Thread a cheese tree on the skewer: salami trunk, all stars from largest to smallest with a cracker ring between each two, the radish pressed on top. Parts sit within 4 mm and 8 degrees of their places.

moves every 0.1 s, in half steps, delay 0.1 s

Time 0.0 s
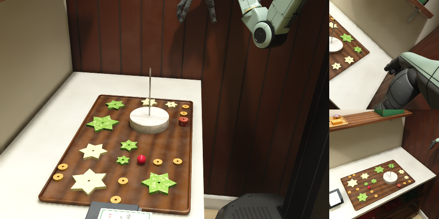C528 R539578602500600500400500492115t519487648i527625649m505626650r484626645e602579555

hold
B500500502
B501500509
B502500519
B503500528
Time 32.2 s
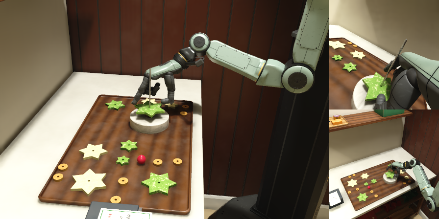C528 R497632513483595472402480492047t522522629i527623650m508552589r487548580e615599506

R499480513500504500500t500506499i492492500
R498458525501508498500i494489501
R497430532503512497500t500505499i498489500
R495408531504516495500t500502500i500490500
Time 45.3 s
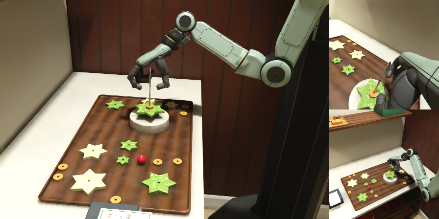C528 R494621515502596473400500491030t522522628i522590630m508552590r487548579e599597512

Ri503495502
Ri502495502
Ri502495502
Ri501497502
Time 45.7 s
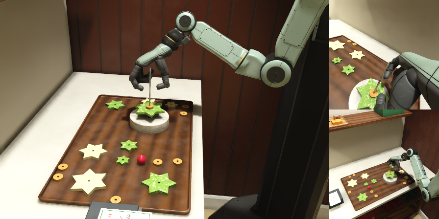C528 R494621515502596473400500491027t522522628i526584634m508552590r487548579e599597512

Ri500500502
Ri500502502
Ri500502502
Ri500502502
Ri500502502
Ri500502502
Ri500502502
R500496500i500502502
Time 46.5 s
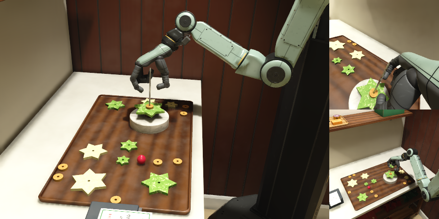C528 R494621515502596473400500491027t522522628i527586640m508552590r487548579e599597512

R501474503i500503502
R500448504499502502500i500503502
R502424494500502504500i500503502
R507410475500500504500i500503502
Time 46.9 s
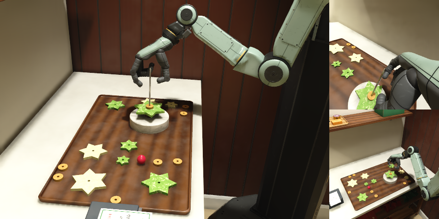C528 R494611515500596473400498493029t522522628i527590643m508552590r487548579e597596512

R505424443499498506500i500503502
R500450415499496506500i500503502
R489484399499496506500i500503502
R479510397499496508500i500503501
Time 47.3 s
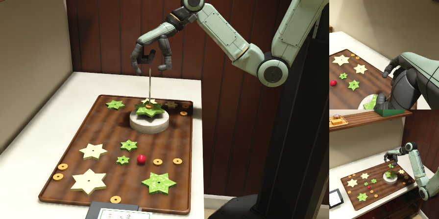C528 R494599502496596474401493491031t522522628i527593645m508552590r487548579e595596510

R471530400499498506500i500503501
R465540404499500506500i500503501
R459546408499502506500i500503501
R456550411499502506500i500503501
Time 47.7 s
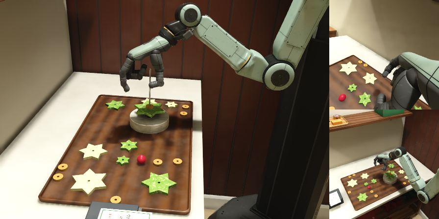C528 R486607478492596474401489490033t522522628i527598647m508552590r487548579e596596504

R455552413499504506500i500503501
R456556416499504508500i500503501
R458558416499504508500i500503501
R459560419498506506500i500503501
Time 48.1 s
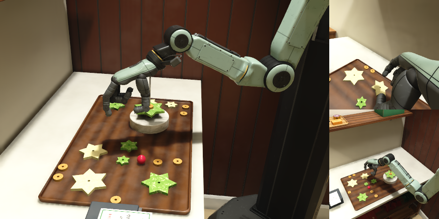C528 R476619459487596474401485493035t522522628i527602648m508552590r487548579e593595499

R461564420498504506500i500503501
R462568422499504506500i500503501
R463572425i500503501
R466574428498502504500i500503501
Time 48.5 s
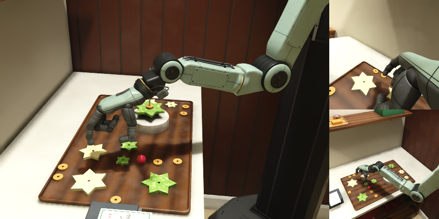C528 R468631443484595474402482495037t522522628i527605649m508552590r487548579e588594494

R470570439498500506500i500504500
R477562453i500504500
R485544469i500504500
R493524486
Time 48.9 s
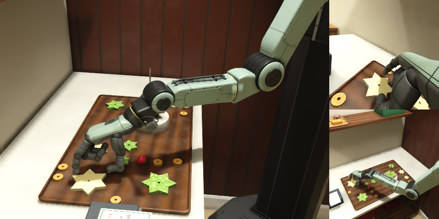C528 R462645431482595473402480495040t522522628i527610650m508552590r487548579e580590488

R497510497i500503500
Ri500503500
hold
hold
R495512502501500503500
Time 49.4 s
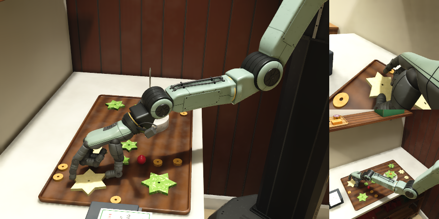C528 R462647430482595473402480496042t522522628i527614650m508552590r487548579e579589487

R490522502
R493522501
R496516500
R500510500
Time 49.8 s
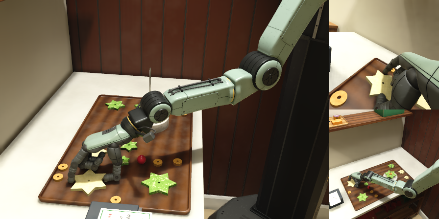C528 R460651430481595474402479495042t522522628i527615650m508552590r487548579e577588486

hold
hold
R500504500
Ri500493501
Ri500487501
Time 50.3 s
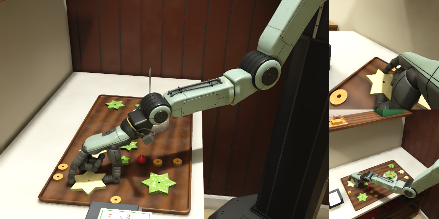C528 R460652430481594474402479496041t522523628i527614650m508552590r487548579e577588486

Ri500487501
Ri500487501
Ri501487500
hold
hold
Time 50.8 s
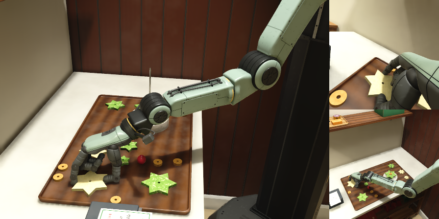C528 R460651430480594473402478496037t522522628i528604651m508552590r487548579e577588486

Rt500501500
hold
Ri499490500
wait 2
R502492501
R504478502
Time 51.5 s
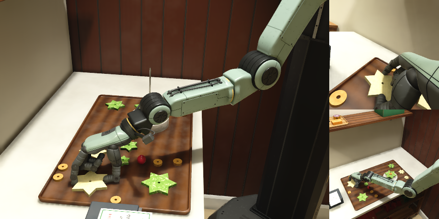C528 R460651430481594474402479495037t522521629i528603651m508552590r487548579e577588486

R505454509
R510436522
R519426543500498500500
R527424558
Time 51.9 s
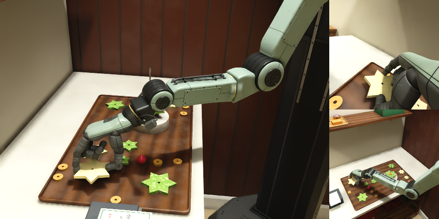C528 R462641434480594474402479496037t523521629i528603651m508552590r487548579e580590488

R531428570498496499500
R535436576
R536440579
R535440580
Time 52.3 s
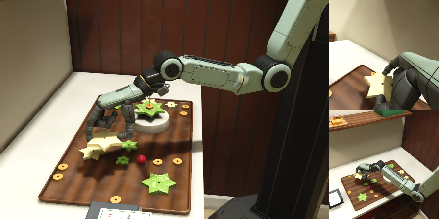C528 R469625449481594472403478494037t523521629i528602651m508552590r487548579e589594495

R535438580
R536440579
R536440579
R536438579
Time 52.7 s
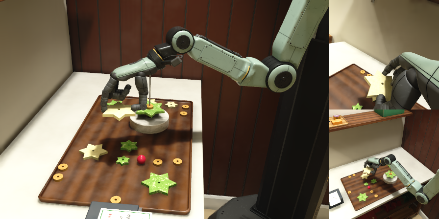C528 R477612466481594472403478494037t523521629i528602651m508552590r487548579e595596501

R538438579
R537442581
R536446583
R537454586501498498500
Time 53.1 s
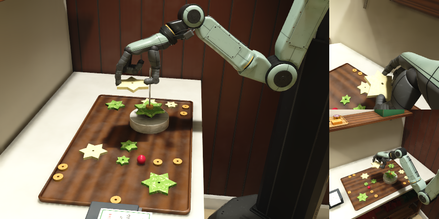C528 R486597486481594472403478494037t523521629i528602651m508552590r487548579e599597506

R539464591
R540476594
R534490587501498498500
R527500573
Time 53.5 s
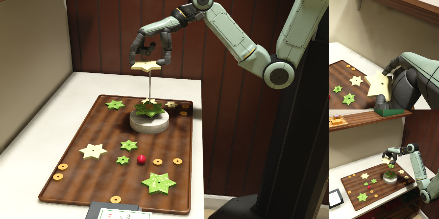C528 R493592504481594472403478493037t523521629i528602651m508552590r487548579e600597509

R518504549
R509504526
hold
R501500503503500499500
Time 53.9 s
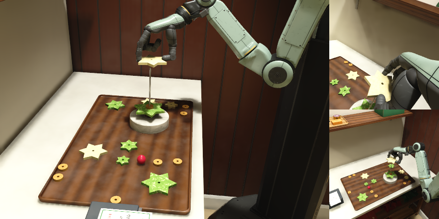C528 R497592513482594472403479492037t523521629i528602651m508552590r487548579e601597511

R500500500
hold
hold
hold
R497504501
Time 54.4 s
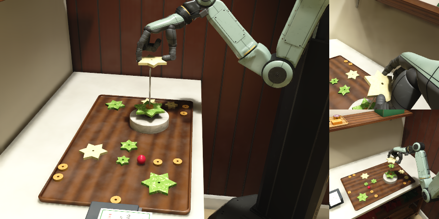C528 R497592513482595473403479492037t523521629i528602651m508552590r487548579e601597512

R495510502
R497514501
R500516500
R500518500
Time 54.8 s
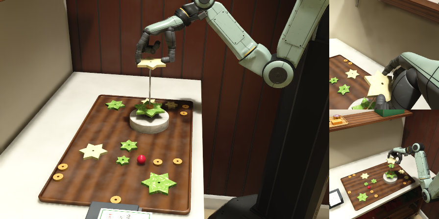C528 R496595513482595473402479492037t523521629i528602651m508552590r487548579e601597511

R500520500
R500522500
R500526500
R500542500
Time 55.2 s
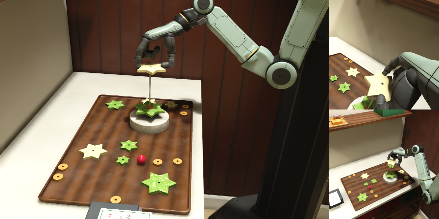C528 R496599513482595473403479492037t523521629i528602651m508552590r487548579e604598510

R500560500497498501500
R500578500
R500588500
R500592500
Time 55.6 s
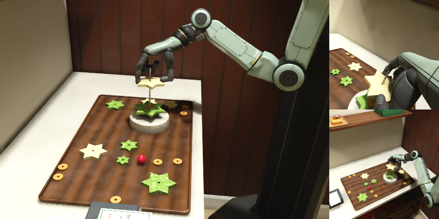C528 R496614513482594472403479491037t523521629i528602651m508552590r487548579e609598509

R502590501
R502570501
R500544500
R500518500
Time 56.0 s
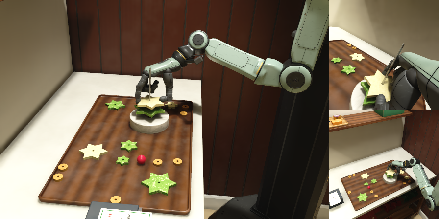C528 R496631513482594471403479491037t523521629i528602651m508552590r487548579e614599507

R500504500
hold
hold
Rt500501500i500507500
Rt500501500i500510499
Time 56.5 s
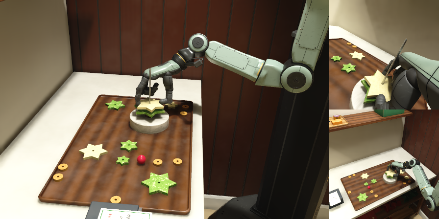C528 R496633513482594472403479491037t523521629i528602651m508552590r487548579e615599506

Rt500499500i500512499
Rt500499500i500507499
Ri500501501
Ri500502500
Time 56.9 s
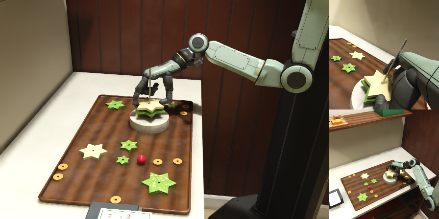C528 R496633513482594472403479491044t523520629i528615650m508552590r487548579e615599506

hold
Ri499502499
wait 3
R503494499
R504488500
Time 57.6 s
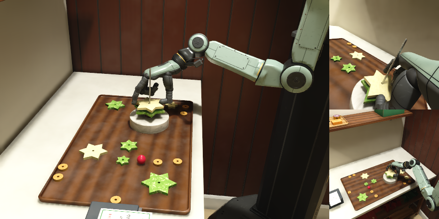C528 R496633513482594472403479491045t523520629i527616650m508552590r487548579e615599506

R504480502
R502476501
R500482500
hold
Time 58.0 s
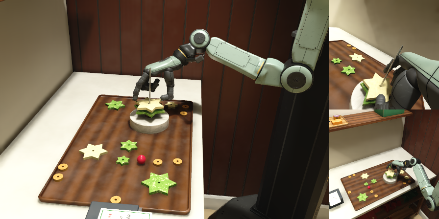C528 R497628513482594472403479491045t523520629i527616650m508552590r487548579e615599506

hold
hold
R495480511501496498500t499504499i492493500
R490458524501492498500t500506499i493490500
R484432532503486497500i495488500
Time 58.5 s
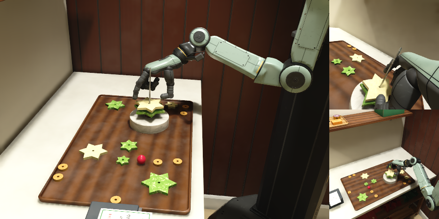C528 R496625515483594472403479489041t522522629i522613650m508552590r487548579e611598508

R484412532504480495500i499489496
R491400511506474496500i500489490
R498404484509470495500i501490485
R506426450509468493500t499495503i502491485
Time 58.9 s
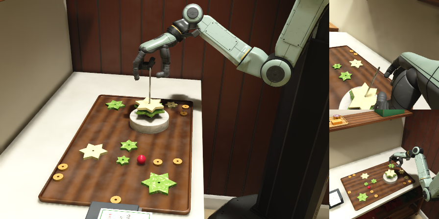C528 R494609519488596473405482476029t523526628i520598645m508552590r487548579e599597514

R513454425509466493500i502491491
R516490409511466496500t499498501i500500501
R517518405511466496500t500507497i500496501m500500497r500500498
R524542408508468497500t500502498i500499498m499500500r500500501
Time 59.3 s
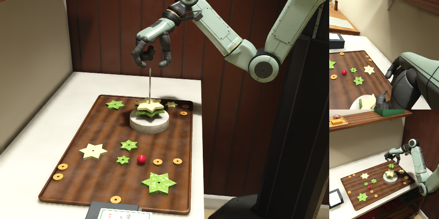C528 R496599505498598479413488452029t521522631i522588632m508552590r487548579e590594514

R527556413505472498500t501502499i501499497m500500501r500500501
R530564419505474498500t501502500i500500498
R533566423505476498500t501502499i501496499
R535572428504478500500t501508498i502490497m500500497r500500497
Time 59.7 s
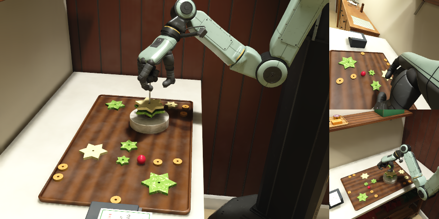C528 R503612484505599487427494432023t522527629i522586630m508552590r487548580e596596507

R535572430504478502500t500501500i500498500m500500499r499500500
R536574433504478500500t500505499i500497499m500500499r500500499
R534576436504478500500t499497501i499504502m500500502r500500502
R532580440502478501500m500500501
